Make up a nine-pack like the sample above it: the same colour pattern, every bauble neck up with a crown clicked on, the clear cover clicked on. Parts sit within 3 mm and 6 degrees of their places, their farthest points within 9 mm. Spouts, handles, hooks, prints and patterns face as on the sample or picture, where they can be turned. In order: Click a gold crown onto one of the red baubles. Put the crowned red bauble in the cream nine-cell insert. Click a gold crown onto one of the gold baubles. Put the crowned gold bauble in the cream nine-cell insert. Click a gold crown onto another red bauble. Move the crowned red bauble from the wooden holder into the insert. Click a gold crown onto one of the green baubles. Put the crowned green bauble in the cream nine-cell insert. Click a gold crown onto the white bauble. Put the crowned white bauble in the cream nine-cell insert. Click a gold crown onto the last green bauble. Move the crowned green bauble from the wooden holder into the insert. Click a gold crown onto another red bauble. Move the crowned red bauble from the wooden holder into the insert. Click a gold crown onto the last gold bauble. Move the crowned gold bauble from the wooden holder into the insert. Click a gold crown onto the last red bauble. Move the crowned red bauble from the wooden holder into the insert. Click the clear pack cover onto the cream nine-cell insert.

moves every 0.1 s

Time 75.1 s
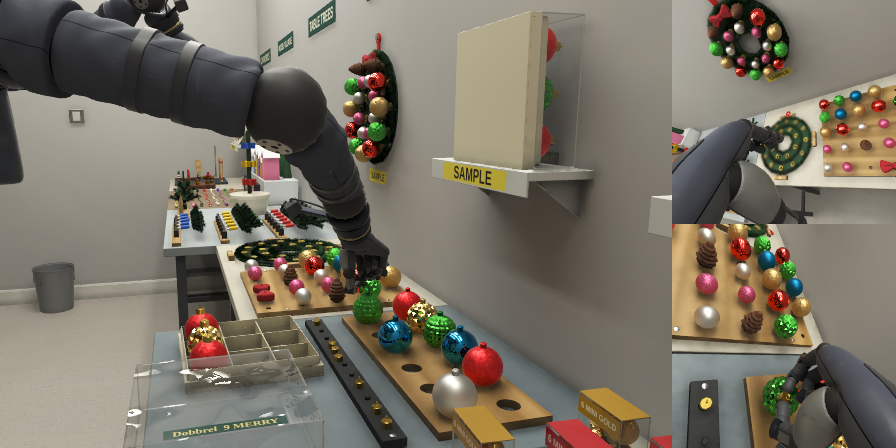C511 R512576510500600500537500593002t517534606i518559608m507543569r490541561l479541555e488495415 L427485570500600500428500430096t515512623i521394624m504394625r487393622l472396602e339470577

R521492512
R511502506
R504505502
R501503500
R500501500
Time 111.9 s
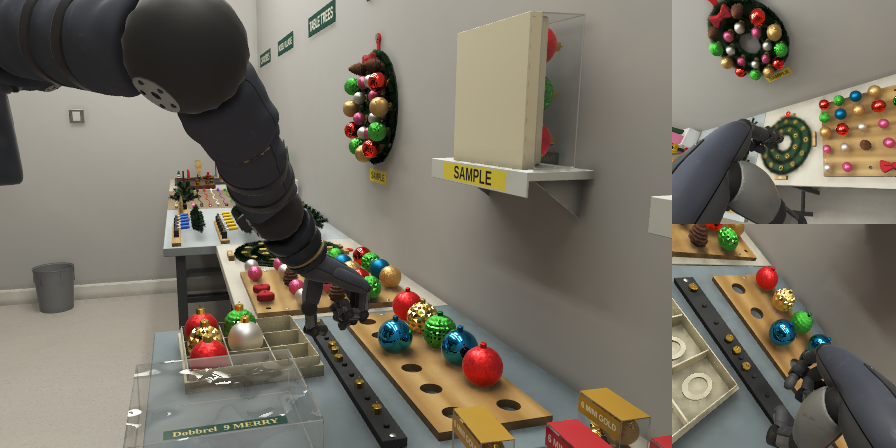C511 R503575449500600500578500563011t518529607i517565608m507544574r490540566l479539559e474485366 L427485570500600500428500430096t515512623i521394624m504394625r487393622l472396602e339470577

R530518479
R519527486500501500500e504506507
R508527494e506508510
R503520498
R500511500
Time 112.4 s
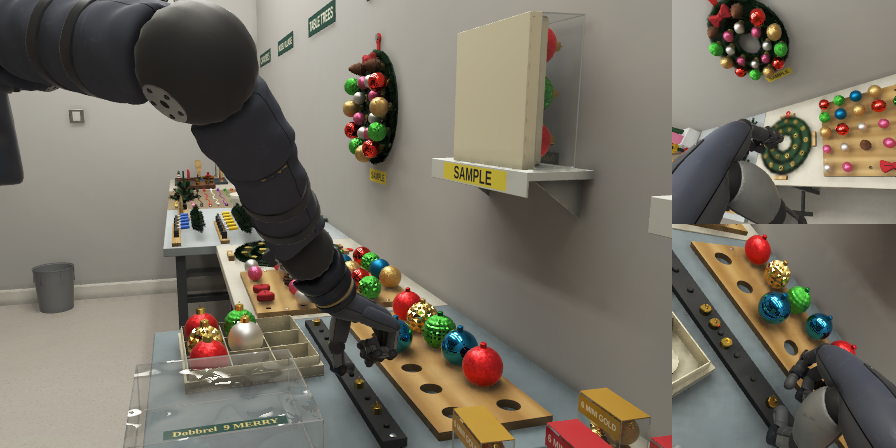C511 R510587444500600500578500562011t518529607i517565608m507544574r490540566l479539559e476487368 L427485570500600500428500430096t515512623i521394624m504394625r487393622l472396602e339470577

R499503500
hold
hold
R500507500
R501513501
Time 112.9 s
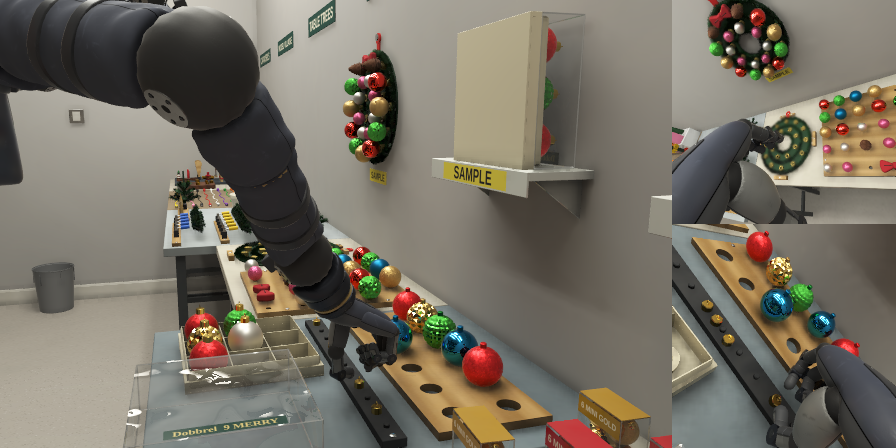C511 R510589444500600500578500562011t518529607i517565608m507544574r490540566l479539559e476488369 L427485570500600500428500430096t515512623i521394624m504394625r487393622l472396602e339470577

R501515501
R500512500
hold
R499502500
hold
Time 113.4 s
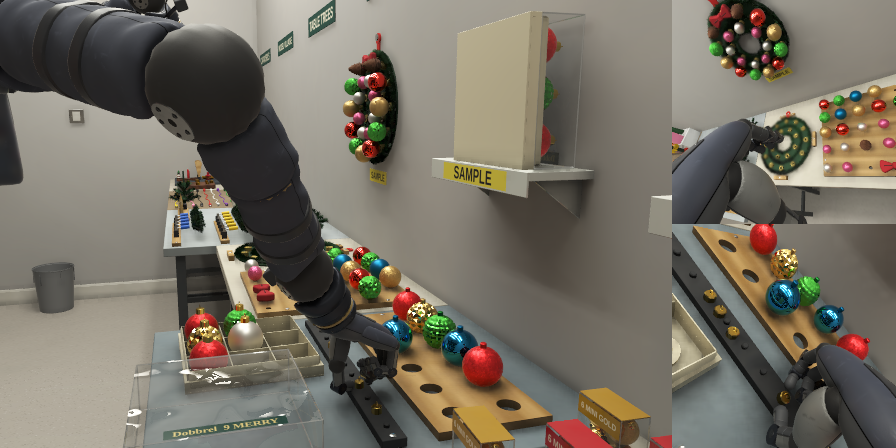C511 R510593444500600500578500562011t518529607i517565607m507544574r490540566l479539559e477491371 L427485570500600500428500430096t515512623i521394624m504394625r487393622l472396602e339470577

R500500500
Rt500504500i501496501
Rt500505500
Ri501495500
Ri500495500
Rt500501500i500495500
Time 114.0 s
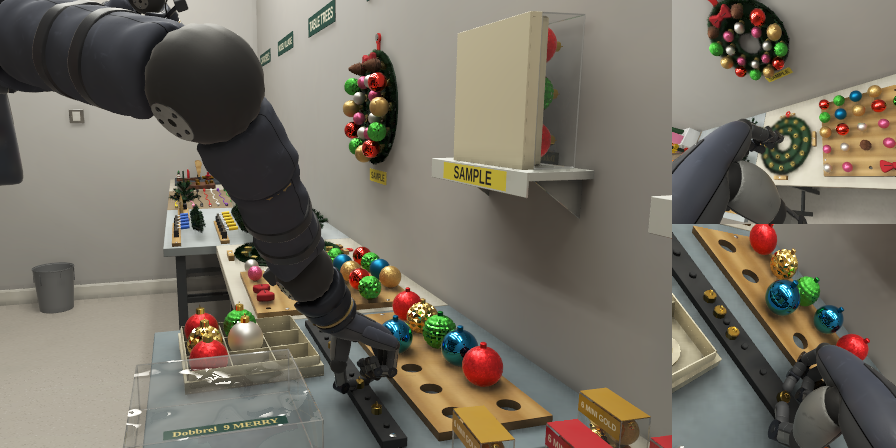C511 R510593444500600500578500562003t518533607i518560608m507544574r490540566l479539559e477491371 L427485570500600500428500430096t515512623i521394624m504394625r487393622l472396602e339470577

Rt500498499i500499499
R500499500t500500499i500499499m500500498r500500499l500500499
R501493501m500500497r500500497l500500497
R503486504t500503499i500498499m500500497
R512484514m500500497r500500497l500500498
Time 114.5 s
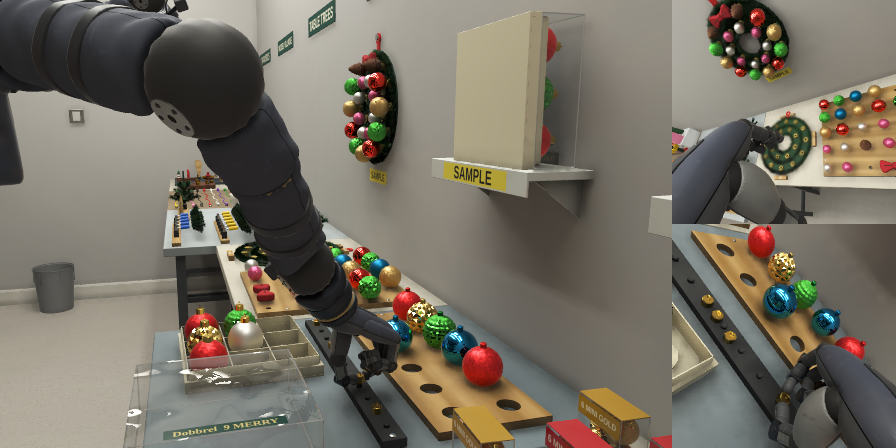C511 R511591444500600500578500562004t517533606i518559608m507544572r491540564l479539557e477489370 L427485570500600500428500430096t515512623i521394624m504394625r487393622l472396602e339470577

R522484524r499501498l500501498
R529485532m500500498
R533486535i500497499
R533487536r500500499
R532487536e515501535
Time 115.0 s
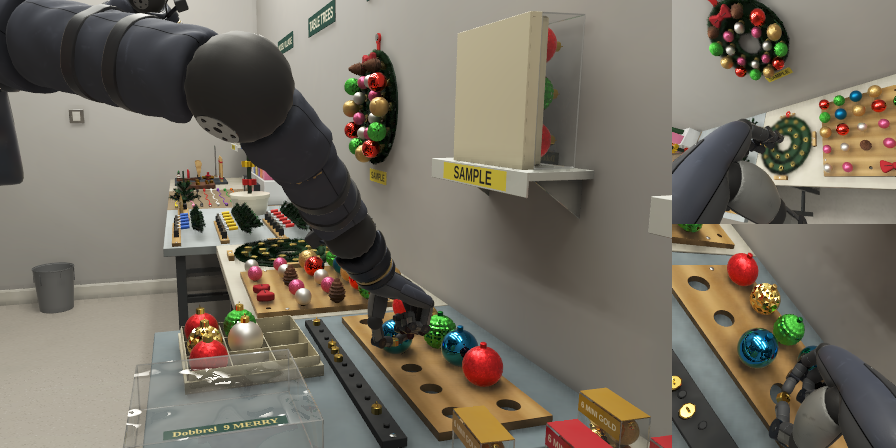C511 R526582461500600500578500562002t517534606i518558608m507544568r490541561l478540555e483491382 L427485570500600500428500430096t515512623i521394624m504394625r487393622l472396602e339470577

R532486536500500500500e514497536
R533486536
R531488534
R528490530
R520495521
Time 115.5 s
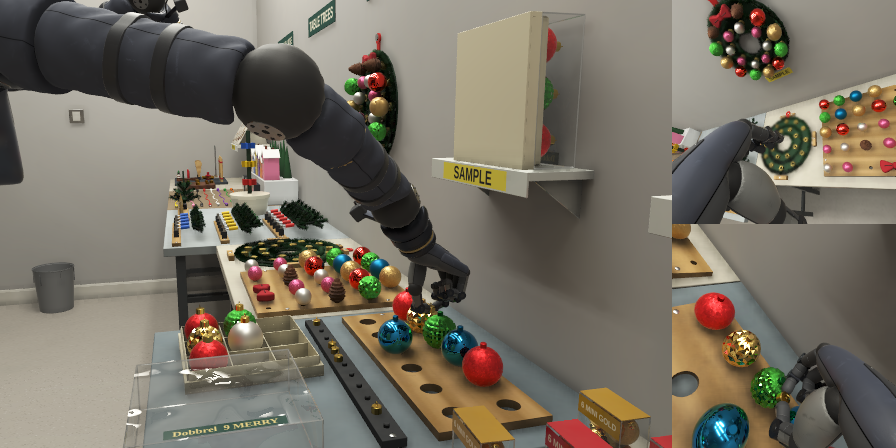C511 R542576480499600500578501562002t517534606i518558608m507544568r490541561l478540555e488491402 L427485570500600500428500430096t515512623i521394624m504394625r487393622l472396602e339470577

R511500512
R505503505
hold
hold
hold
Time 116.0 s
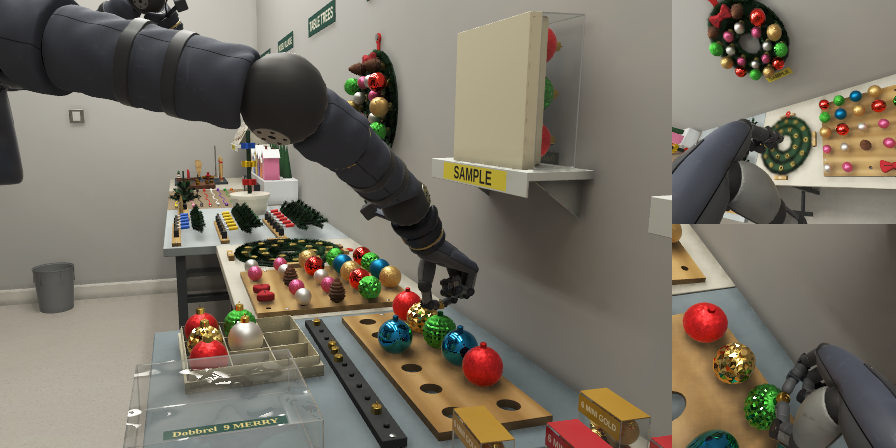C511 R545576483500600500578500562002t517534606i518558608m507544568r490541561l478540555e489492407 L427485570500600500428500430096t515512623i521394624m504394625r487393622l472396602e339470577

R501504499
R502507499
R501508500
R500506500
hold
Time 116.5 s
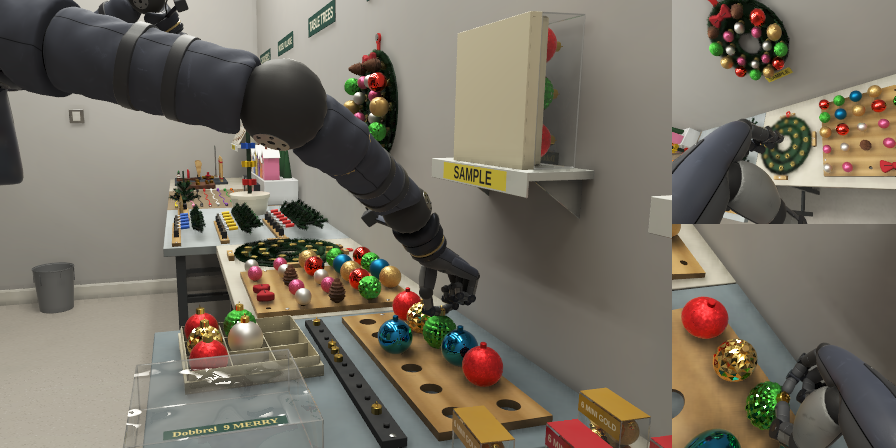C511 R546579483500600500578500562002t517534606i518558608m507544568r490541561l478540555e488494408 L427485570500600500428500430096t515512623i521394624m504394625r487393622l472396602e339470577

hold
hold
R500501500
hold
Rt500501500i500498499
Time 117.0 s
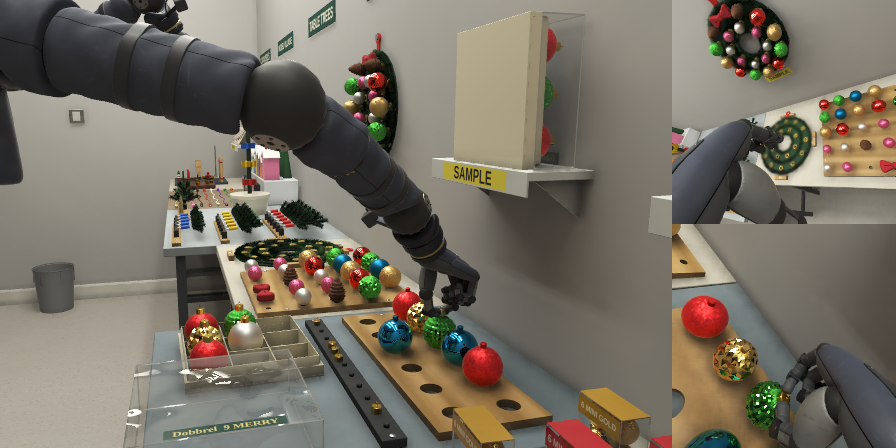C511 R546580483500600500578500562002t517534606i518558608m507544568r490541561l478540555e488494408 L427485570500600500428500430096t515512623i521394624m504394625r487393622l472396602e339470577

Rt500501500i500499500
Rt500499500i500501500
Rt500498500i500502500
Rt500496501i500503500
Rt500497500
Rt500499500i499503500m500500501r500500501l500500501
Rm500500503r500500502l500500502
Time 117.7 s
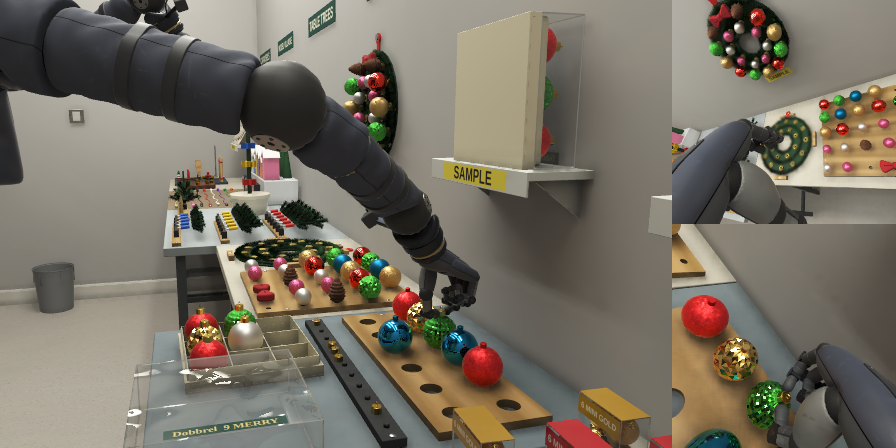C511 R546580483500600500578500562008t517530606i518562608m507544569r490541561l478540555e488494408 L427485570500600500428500430096t515512623i521394624m504394625r487393622l472396602e339470577

R500498500t500501500m500500504
R500494500500499500500m499500504r500500502l500500502
R500490500500498500500r500500502
R500488501500498500500r500500502
R501489501500498500500m500500501r500500502l501500501
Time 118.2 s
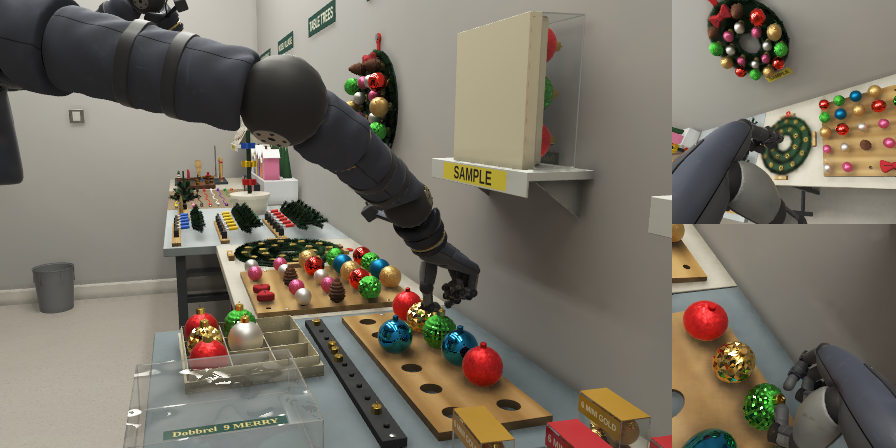C511 R546576483500600500577500564008t517531606i518564608m506544573r490541564l478540558e488493407 L427485570500600500428500430096t515512623i521394624m504394625r487393622l472396602e339470577

R501493501
Rr500499501l500499501
Rl500499501
hold
Rt500504500i501496500
Rt500505500i501495500
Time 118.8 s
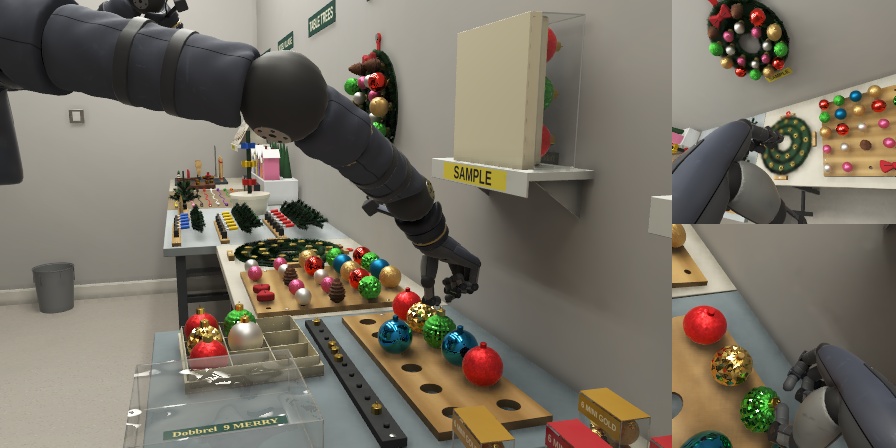C511 R546575483500600500576500565007t517532606i518563608m506544574r490540566l478539559e489492406 L427485570500600500428500430096t515512623i521394624m504394625r487393622l472396602e339470577

Ri501495500
Ri500495500
Rt500501500i500495500
Rt500501500i500495500
Rt500502500i501495500
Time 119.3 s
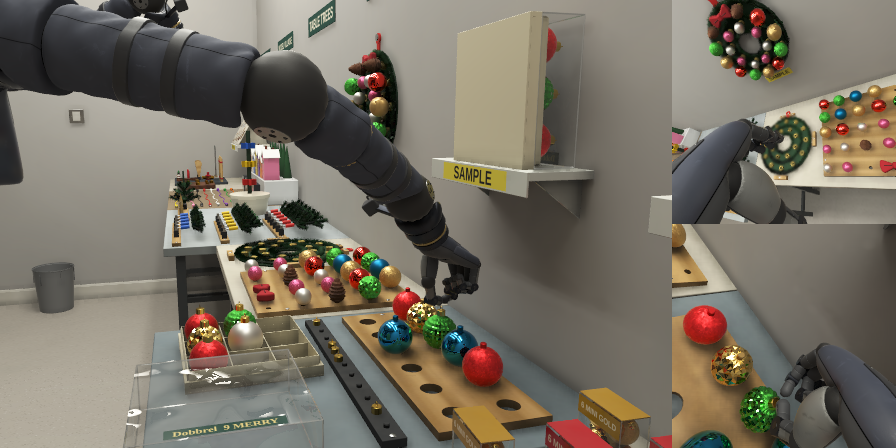C511 R546575483500600500576500565000t518536606i519554608m506544574r490540566l478539559e489492406 L427485570500600500428500430096t515512623i521394624m504394625r487393622l472396602e339470577

Rt500503500
Rt500503500i500497499
R500504500t500504500
R500508500t500504500
R500511500t500501499i500498499
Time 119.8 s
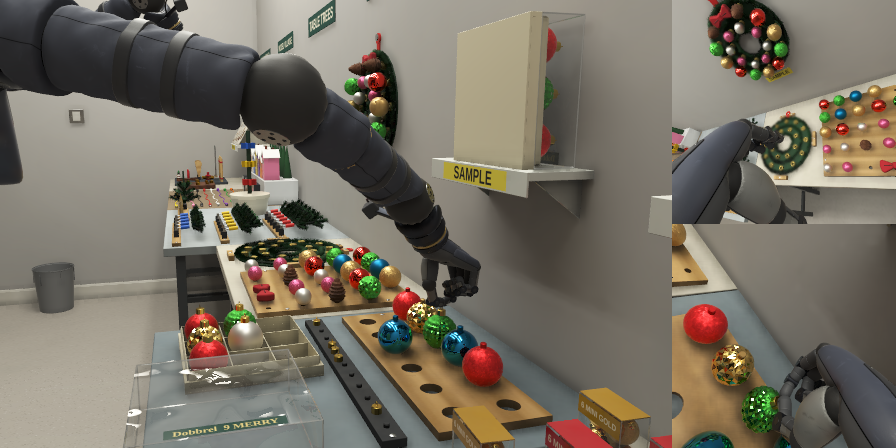C511 R546576484500600500576500565000t517541606i519552608m506544574r490540566l478539559e488493407 L427485570500600500428500430096t515512623i521394624m504394625r487393622l472396602e339470577

R500513499t501503498i501495497m500500499r500501499l501500499e500503506
R499517499t501504498i501493496m500500497r500500497l501500497
R500519499t501502500i501495498
Rm500500497r500500497
R499518498r500501498l500501499
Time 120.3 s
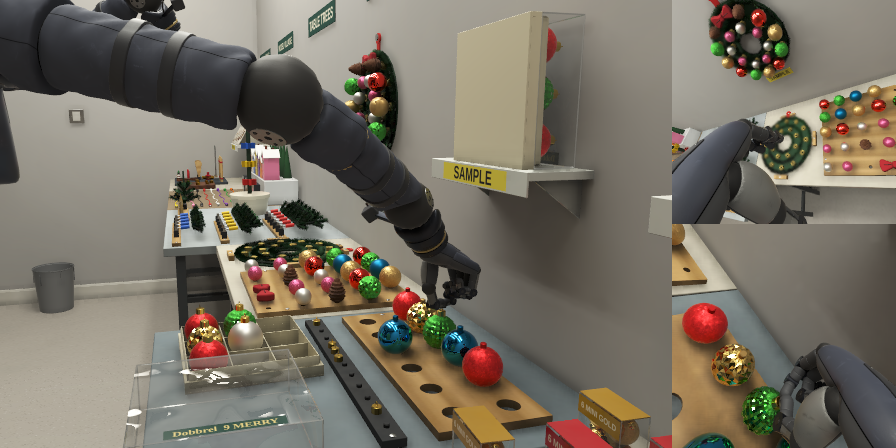C511 R546577484501600501576498565000t517540603i520551606m506544570r490540562l479539556e488493409 L426485569500600500428500430096t515512623i521394624m504394625r487393622l472396602e339470577

hold
hold
R499509498t501501503i500498500
R499502498t500496503i499504501m500500502r500500502l500500501
R500497499t500489504i498512501r500499503l500499503
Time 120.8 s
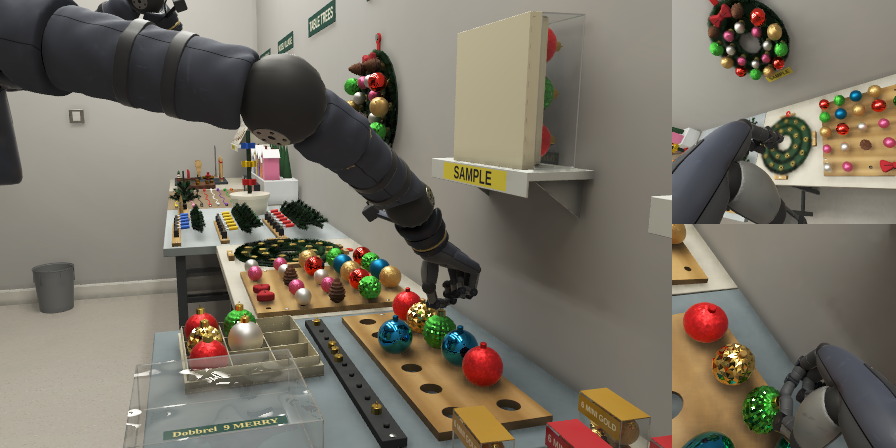C511 R546577484500600500576500565000t517540603i519553607m506544571r490541563l479540556e489493408 L427485570500600500428500430096t515512623i521394624m504394625r487393622l472396602e339470577

R499494499t500487503i498514501m500500502r500499503
R499493499t501487503m500500502r500500502l500499503
R499495499m500500502r500500502
Rt500498500m500500502
Rt500501500
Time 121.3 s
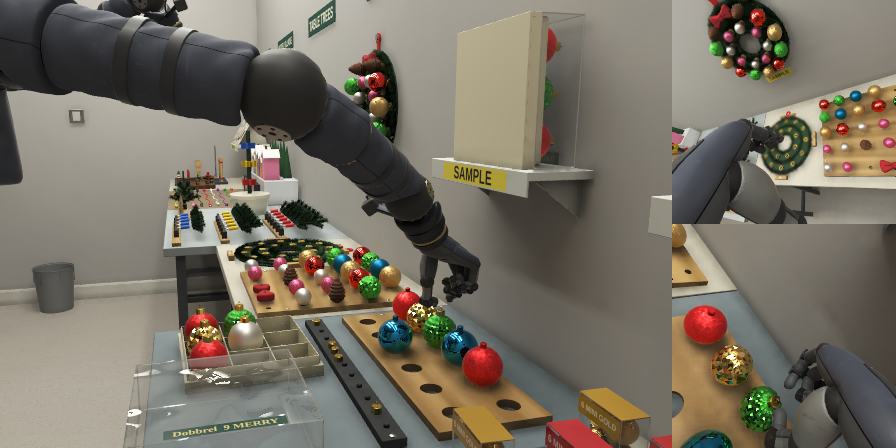C511 R546575483500600500576500565014t518526607i517566608m506544574r490540566l478539560e489491407 L427485570500600500428500430096t515512623i521394624m504394625r487393622l472396602e339470577

hold
Rt500501500
R499500500500499500500
R499505500500497500500
R498510499500494500500
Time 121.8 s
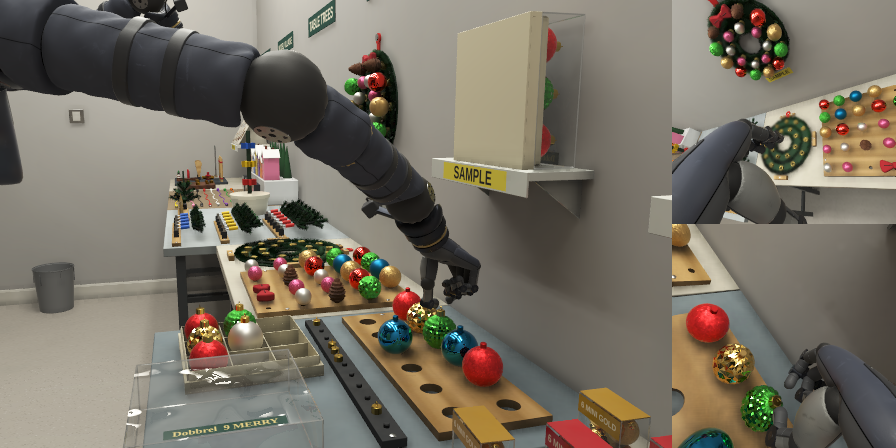C511 R546576483500600500574500567012t518527607i517566608m506544574r490540566l478539560e489492407 L427485570500600500428500430096t515512623i521394624m504394625r487393622l472396602e339470577

R499512499
R500511500
R499507501
hold
R500500500
hold
